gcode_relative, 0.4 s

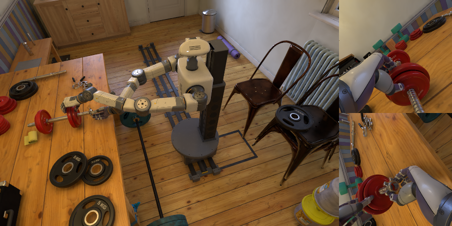R 759 49 851, 100 4 1, 4 -63 -78, 39, tips 14 26 124, 20 76 125, 3 84 125, -12 76 122, -28 78 109. L 875 47 919, 43 -8 -90, -89 12 -44, 39, tips 16 -15 124, 20 -71 125, 4 -68 125, -13 -66 122, -28 -67 109. Base. Camera 375 1038 1806, -10 -66 -74, -98 20 -6

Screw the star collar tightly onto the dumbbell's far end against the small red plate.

T1 G91 G1 X4.0 Y-0.2 Z-0.1 A0.3 B0.1 C0.0 S24.4
T2 G91 G1 X0.0 Y0.0 Z0.0 A0.0 B0.0 C0.0 S24.8
T2 M100 (middle) -0.6 0.1 -1.0
